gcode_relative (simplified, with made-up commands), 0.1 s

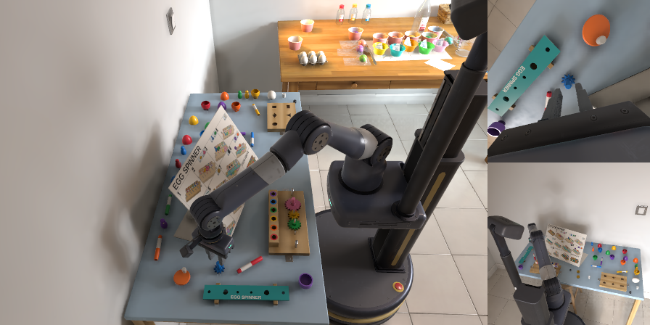R 559 377 68, -1 0 -100, 89 -45 -1, 28. Base. Camera 407 874 957, 8 -71 -70, -100 -6 -5

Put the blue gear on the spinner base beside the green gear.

G91 G1 X-0.2 Y0.1 Z-4.0
